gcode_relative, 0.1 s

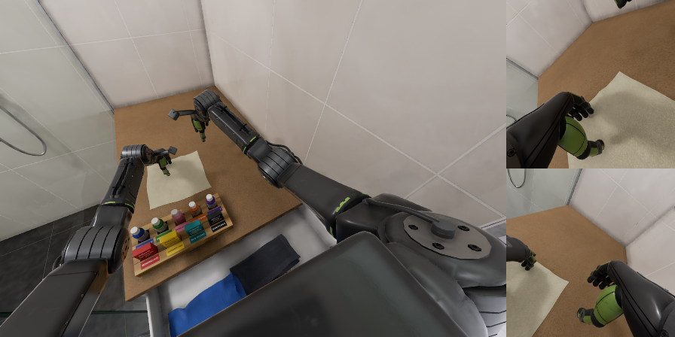R 708 -73 982, 6 8 -100, 99 7 7, 52, tips 15 13 125, 21 80 126, 4 80 125, -12 81 121, -28 83 110. L 703 107 855, 2 -2 -100, -99 17 -2, 53, tips 15 -13 124, 21 -81 125, 4 -81 125, -12 -80 121, -27 -83 109. Base. Head -25 50. Camera 96 -33 1438, 58 -27 -77, -42 -91 0

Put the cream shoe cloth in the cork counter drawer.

T2 G91 G1 X-1.2 Y0.3 Z0.1 A0.0 B0.0 C0.0 S52.9
